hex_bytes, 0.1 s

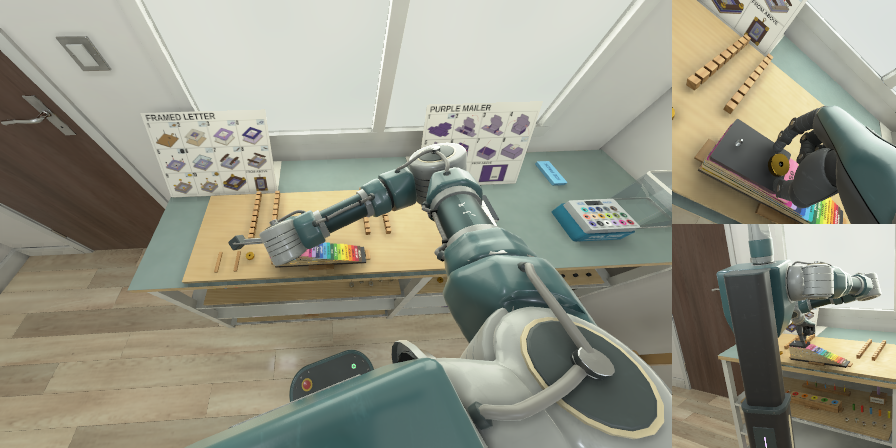R -122 571 315, 0 100 0, -5 0 100, 15, tips 6 26 124, 24 67 125, 6 45 69, -10 42 62, -22 41 56. Base. Head -18 56. Camera 1466, 0 83 56, 100 0 0

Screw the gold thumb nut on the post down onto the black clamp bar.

800800800800800800F5880F80F7F47E87E27F4800800800800800800800800800800800800800800
